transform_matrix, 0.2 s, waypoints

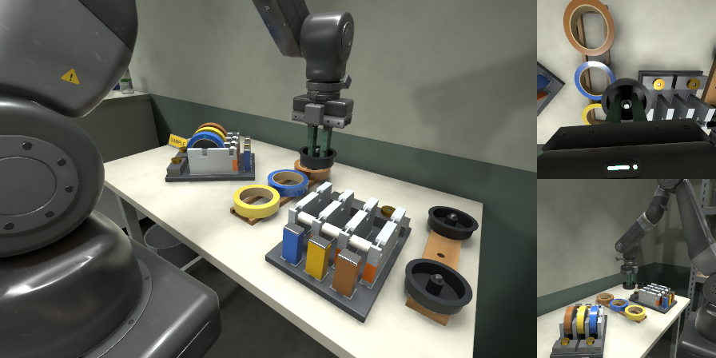R 507 -108 125, 0 -1 -100, -4 -100 1, 16. Base. Camera 21 -290 331, 75 47 -46, 54 -84 1
matrix: 0.999 -0.041 0.002 0.507 -0.041 -0.999 -0.006 -0.108 0.002 0.006 -1.000 0.125; gripper: 0.016
base: 0.000 0.000 0.000

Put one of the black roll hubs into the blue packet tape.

matrix: 0.977 0.211 0.003 0.517 0.211 -0.977 -0.005 -0.061 0.001 0.006 -1.000 0.116; gripper: 0.000
